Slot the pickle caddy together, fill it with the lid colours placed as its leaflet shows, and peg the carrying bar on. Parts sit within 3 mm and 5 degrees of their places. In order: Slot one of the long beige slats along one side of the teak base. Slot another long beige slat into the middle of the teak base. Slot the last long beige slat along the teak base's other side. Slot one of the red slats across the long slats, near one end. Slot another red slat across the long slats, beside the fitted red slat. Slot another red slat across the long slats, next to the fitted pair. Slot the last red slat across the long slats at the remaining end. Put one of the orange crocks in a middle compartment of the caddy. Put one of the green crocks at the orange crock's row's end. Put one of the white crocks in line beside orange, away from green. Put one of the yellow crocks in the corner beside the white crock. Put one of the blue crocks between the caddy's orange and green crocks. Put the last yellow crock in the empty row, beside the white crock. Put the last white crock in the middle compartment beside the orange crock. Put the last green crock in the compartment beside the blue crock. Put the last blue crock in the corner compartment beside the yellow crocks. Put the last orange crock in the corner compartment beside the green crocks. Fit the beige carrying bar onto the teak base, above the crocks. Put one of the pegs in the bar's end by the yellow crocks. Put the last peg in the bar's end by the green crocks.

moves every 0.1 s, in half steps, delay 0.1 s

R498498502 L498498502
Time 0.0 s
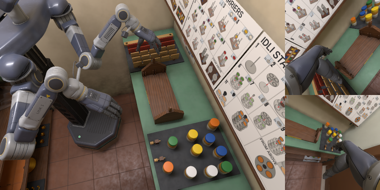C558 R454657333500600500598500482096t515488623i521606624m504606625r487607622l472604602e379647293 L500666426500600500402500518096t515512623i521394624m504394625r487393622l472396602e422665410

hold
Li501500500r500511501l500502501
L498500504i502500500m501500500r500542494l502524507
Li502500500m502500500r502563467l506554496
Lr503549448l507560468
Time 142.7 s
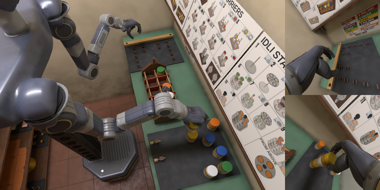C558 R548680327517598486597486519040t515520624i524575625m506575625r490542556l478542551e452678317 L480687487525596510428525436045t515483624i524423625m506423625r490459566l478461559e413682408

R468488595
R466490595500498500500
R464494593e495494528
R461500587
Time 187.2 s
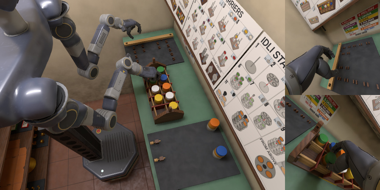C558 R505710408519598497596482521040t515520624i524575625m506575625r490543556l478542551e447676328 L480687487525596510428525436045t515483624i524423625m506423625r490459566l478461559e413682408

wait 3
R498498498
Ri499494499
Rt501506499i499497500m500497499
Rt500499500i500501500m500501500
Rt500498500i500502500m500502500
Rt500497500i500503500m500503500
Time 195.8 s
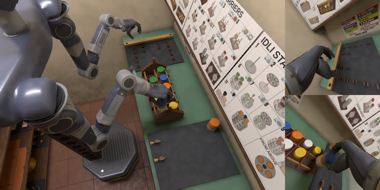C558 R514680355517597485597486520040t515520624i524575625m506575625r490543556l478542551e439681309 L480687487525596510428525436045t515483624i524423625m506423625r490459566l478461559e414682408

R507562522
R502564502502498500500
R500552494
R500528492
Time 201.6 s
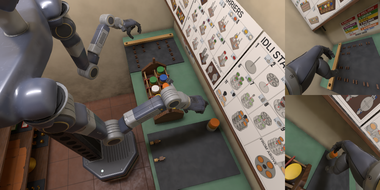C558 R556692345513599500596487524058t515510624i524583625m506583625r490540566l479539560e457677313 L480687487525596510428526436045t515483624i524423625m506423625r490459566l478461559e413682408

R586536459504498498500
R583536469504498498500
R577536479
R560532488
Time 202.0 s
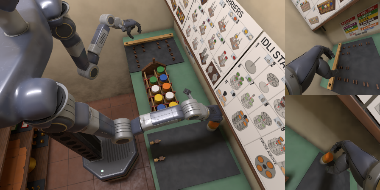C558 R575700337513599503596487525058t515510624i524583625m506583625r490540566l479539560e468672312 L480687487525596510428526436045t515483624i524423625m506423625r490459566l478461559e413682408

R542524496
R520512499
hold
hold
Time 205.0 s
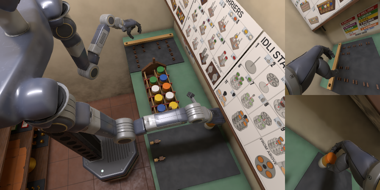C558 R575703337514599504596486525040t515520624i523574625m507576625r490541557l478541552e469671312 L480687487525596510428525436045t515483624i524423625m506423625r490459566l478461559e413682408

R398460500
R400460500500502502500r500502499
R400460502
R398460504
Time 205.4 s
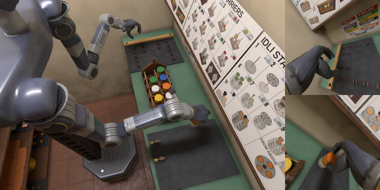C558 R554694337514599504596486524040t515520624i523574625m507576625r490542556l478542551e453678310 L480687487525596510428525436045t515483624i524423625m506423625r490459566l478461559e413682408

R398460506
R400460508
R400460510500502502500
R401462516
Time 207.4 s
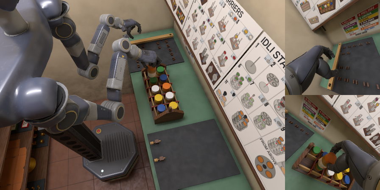C558 R503682414513599502597487520040t515520624i523574625m507576625r490543556l478542551e457669337 L480687487525596510428525436045t515483624i524423625m506423625r490459566l478461559e413682408

R490556540
R493550520t502514498m499493498
R498530504
hold
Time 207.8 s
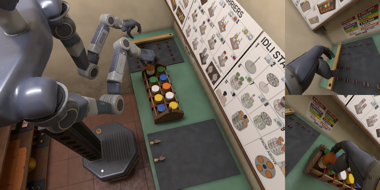C558 R502694425513599503597486520040t515520624i523574625m506576625r490543556l478542551e456667342 L480687487525596510428525436045t515483624i524423625m506423625r490459566l478461559e413682408

R498498496
hold
hold
hold
R498496496
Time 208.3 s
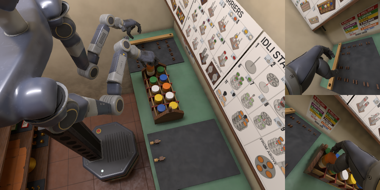C558 R502695425513599503597486520040t516520625i523574625m506575625r490543556l478542551e456667342 L480687487525596510428525436045t515483624i524423625m506423625r490459566l478461559e413682408

hold
R498496496t500514497
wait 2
R496508498
R494520498498500498500
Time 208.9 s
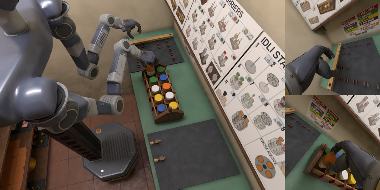C558 R502695425513599503597486520040t515520624i523574625m506575625r490543556l478542551e456667342 L480687487525596510428525436045t515483624i524423625m506423625r490459566l478461559e413682408

R494532496
R496538496
R498540498
R498536498
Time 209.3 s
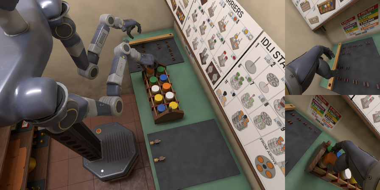C558 R501702425514599502597486520040t515520624i523574625m506575625r490543556l478542551e455668341 L480687487525596510428525436045t515483624i524423625m506423625r490459566l478461559e413682408

R498528498
R498520498
R498512496
R498506496t499514497
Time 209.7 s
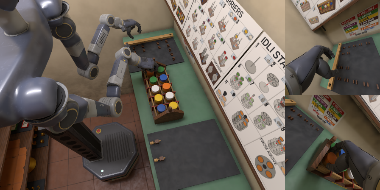C558 R501709425514599502597486520040t515520624i523574625m506575625r490543556l478542551e454669340 L480687487525596510428525436045t515483624i524423625m506423625r490459566l478461559e413682408

hold
R498498498
hold
hold
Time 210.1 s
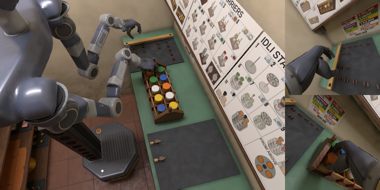C558 R501710425514599502597486520040t514520624i523574625m506576625r490543556l478542551e454669340 L480687487525596510428525436045t515483624i524423625m506423625r490459566l478461559e413682408

Rt500507499i500497500m500497499
Rt501500500i500499500m500499500
Rt500498500i500501500m500501500
Rt500497500i500503500m500503500
R498500498t500497500i500504500m500504500
Rt500497500i500504500m500504500
Rt500496500i500502500m500501500r500499501l500500501
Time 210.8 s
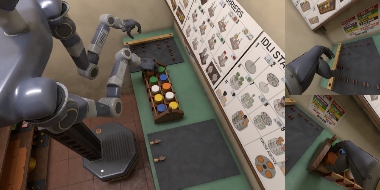C558 R501710425514599502597486520048t514516624i524578626m506580625r490543556l478542551e454669340 L480687487525596510428525436045t515483624i524423625m506423625r490459566l478461559e413682408

Rt500498500r500498504l500498504
R500486496r500499503l500499503
R500464496t501500500r500498506l501498505
R498444498500498500500r500500504l501500503
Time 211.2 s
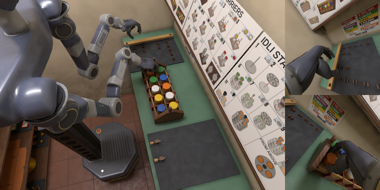C558 R501708425514599502597486520051t514514624i524580626m506580625r490542559l478540554e454669340 L480687487525596510428525436045t515483624i524423625m506423625r490459566l478461559e413682408

R498430498500494500500r500500504l500500503
R498424498500486500500r500500502l500500502
R498428496500476500500r500500502
R500438496500472500500l501500501
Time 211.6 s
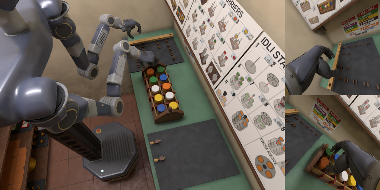C558 R501693425514599504595486528051t515514624i524580626m506580625r490541564l478540558e456668340 L480687487525596510428525436045t515483624i524423625m506423625r490459566l478461559e413682408

R498452496500474500500r500500501l501500501
R498466498500482500500r500499501
Rl500499501
hold
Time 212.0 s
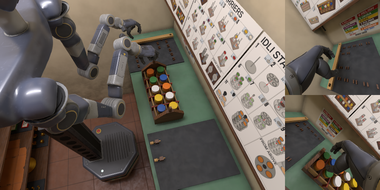C558 R501684425513599506589486543051t515514624i524580626m506580625r490541565l479540559e458668339 L480687487525596510428525436045t515483624i524423625m506423625r490459566l478461559e413682408

hold
hold
R503502486502516500500t500496500i500504500m501503500
R505506476502532500500
R505508472500536500500t500497500
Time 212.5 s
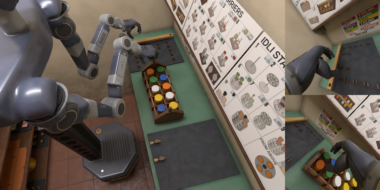C558 R502684424513599505591486539053t515513624i524581626m506581625r490540566l478539560e457668339 L480687487525596510428525436045t515483624i524423625m506423625r490459566l478461559e413682408

R505508474500536500500m500501500
R507508474500536500500
R507506474500536500500
R507506474500536500500
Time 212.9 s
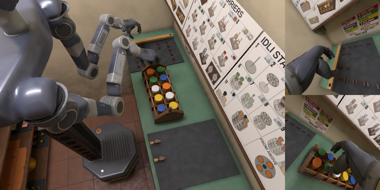C558 R503687418514599502598486512058t515510624i524583626m507583625r490540566l478539560e456668341 L480687487525596510428525436045t515483624i524423625m506423625r490459566l478461559e413682408

R505508474500536500500
R505508474500536500500
R507508472500536500500
R505512474500536500500
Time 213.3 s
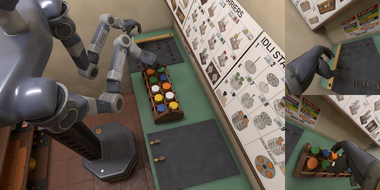C558 R505688413514599498598486485058t515510624i524583626m507583625r490540566l478539560e455666344 L480687487525596510428525436045t515483624i524423625m506423625r490459566l478461559e413682408

R505516476500536500500
R505526478500534502500
R503536484500532502500
R500542494500522500500
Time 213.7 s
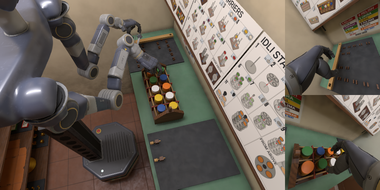C558 R506693408512599495590487459058t515510624i524583626m507583625r490540566l478539560e455664348 L480687487525596510428525436045t515483624i524423625m506423625r490459566l478461559e413682408

R498544504
R496528504500502500500
hold
R498498498
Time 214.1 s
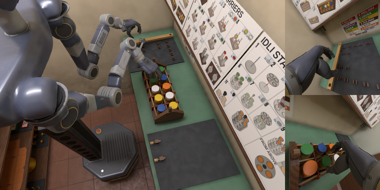C558 R506701408512599493585487450058t515510624i524583626m507583625r490540566l478539560e454662350 L480687487525596510428525436045t515483624i524423625m506423625r490459566l478461559e413682408

hold
R500502496
R500514496
R498528496t500501500
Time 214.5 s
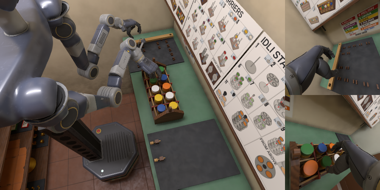C558 R507702408512599493585487450058t515510624i524583626m507583625r490540566l478539560e454662350 L480687487525596510428525436045t515483624i524423625m506423625r490459566l478461559e413682408

R498532498t500505500i500498500m500497500
R498530498t500503500i500497500
R498522498t500510500i500489500m500489500
R498514496t500503500i500499500m500498500
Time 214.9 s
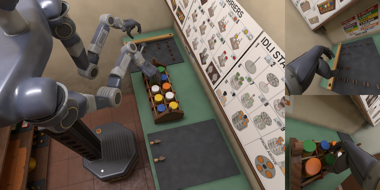C558 R506709408511599493585487450052t515514625i524581626m506580625r490540566l478539560e454663350 L480687487525596510428525436045t515483624i524423625m506423625r490459566l478461559e413682408

R498508496t500508499i500497499m500497499r500500498l500501498
R498506496t501512498i500497499m500497498r500500497l501500497
Rt501513498m500495499r500500497l501501497
Rt501513498i499494500m500493499r500500497l501501497
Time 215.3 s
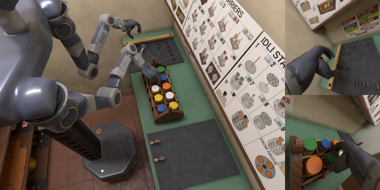C558 R506711408511599494585487450042t515520624i524576625m507576625r490540563l479539557e453663350 L480687487525596510428525436045t515483624i524423625m506423625r490459566l478461559e413682408

Ri499493500m500492499r500500497
Rt501513497i499493499r500500497l500500498
Rr500500497l500500498
R498496498l500500498
R496490498r500501498l500501498
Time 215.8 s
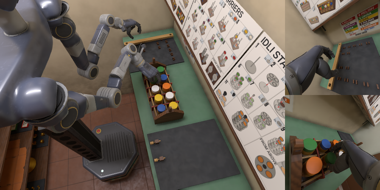C558 R506711408512599493585487450040t515520624i523575625m507575625r490540559l479540554e454663350 L480687487525596510428525436045t515483624i524423625m506423625r490459566l478461559e413682408

R492490500498498498500
R488492502
R490498500498500498500t500514498r500501499l500501499
R496502498
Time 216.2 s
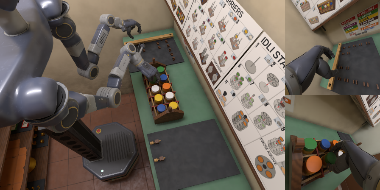C558 R505710408512599492586486451041t515520624i523575625m507575625r490541558l478541552e453663350 L480687487525596510428525436045t515483624i524423625m506423625r490459566l478461559e413682408

R498506498
R500506498r499501499
hold
hold
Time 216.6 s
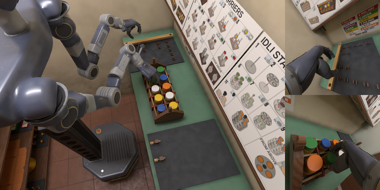C558 R505711408513599492586485451040t514520624i523575625m507575625r490542557l478542551e453663350 L480687487525596510428526436045t515483624i524423625m506423625r490459566l478461559e413682408

hold
Rt501507499i500497500m500496499
Rt501500500i500499500m500499500
Rt500498500i500501500m500501500
Rt500497500i500503500m500502500
Rt500496500i500504500m500504500
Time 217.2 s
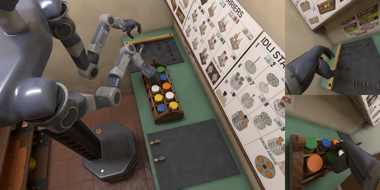C558 R505711408513599492586485450044t514518624i524577625m507577625r490542556l478542551e453663350 L480687487525596510428525436045t515483624i524423625m506423625r490459566l478461559e413682408

hold
Rt500497500i500501500m500501500r500499502l500499501
Rr500500504l501498503
R498482498t501499500r500499503l501498506
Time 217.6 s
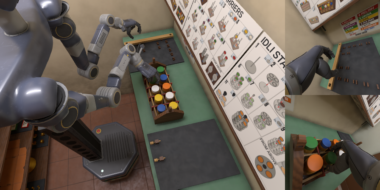C558 R505711408513599492586485451051t514515624i524580625m507580625r490542557l478541552e453663350 L480687487525596510428525436045t515483624i524423625m506423625r490459566l478461559e413682408

R498456498r500499506l500500504
R498438496500492500500l500500502
R498438496500478500500r500499505l500500502
R498448496500468500500r500500502
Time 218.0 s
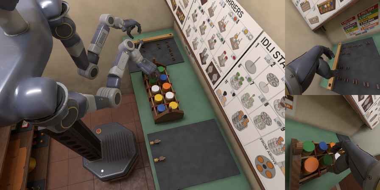C558 R505701408513599493588485455051t515514624i524580625m507580625r490540564l478540557e453663349 L480687487525596510428525436045t515483624i524423625m506423625r490459566l478461559e413682408

R498460496500464500500r500500502
R500472496500464500500l501500501
R500476498502464500500
R498478498502464500500
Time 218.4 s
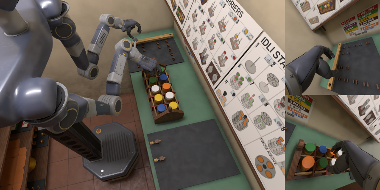C558 R505693408514599496597485480051t515514624i524580625m507580625r490540566l479540559e454668342 L480687487525596510428525436045t515483624i524423625m506423625r490459566l478461559e413682408

R498480496500464500500l500499501
R498482496500464500500
R498482496500464500500
R498484496500464500500
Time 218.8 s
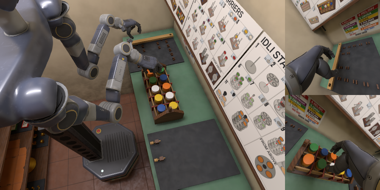C558 R505689408514599501599486508051t515514624i524580625m507580625r490540566l478539559e454672335 L480687487525596510428525436045t515483624i524423625m506423625r490459566l478461559e413682408

R498484498502464502500
R498482498502464502500
R500482496500464500500
R500486496500472500500
